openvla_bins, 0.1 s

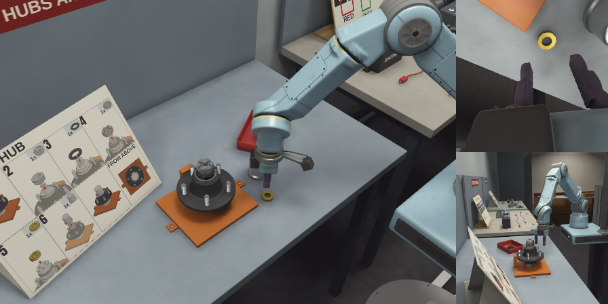R 96 73 1094, 0 73 68, 4 -68 73, 44. Base. Camera 1755, 0 -72 -69

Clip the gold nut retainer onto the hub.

129 134 134 128 128 128 156 128 128 128
